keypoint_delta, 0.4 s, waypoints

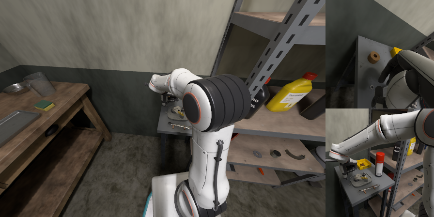R 40 577 636, 0 100 0, 61 0 79, 2, tips 25 50 154, 26 84 156, 9 62 105, -14 57 93, -30 56 84. Base. Camera 616, 0 70 71, 100 0 0

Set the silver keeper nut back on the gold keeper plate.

R498535508496500498497500508t500499501i499501501m500500500r500500501l500500501 B500500500
